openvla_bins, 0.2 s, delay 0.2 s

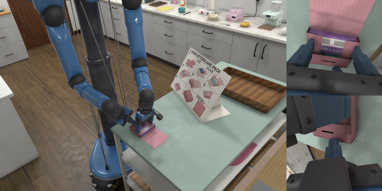R -60 146 1275, 47 40 79, -53 84 -12, 0. L 5 168 1243, -5 74 67, -71 44 -54, 84. Base. Camera 897, -8 -81 -58

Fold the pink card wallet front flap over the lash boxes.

128 129 128 128 128 128 1 128 128 128 128 128 128 229 128 128 128
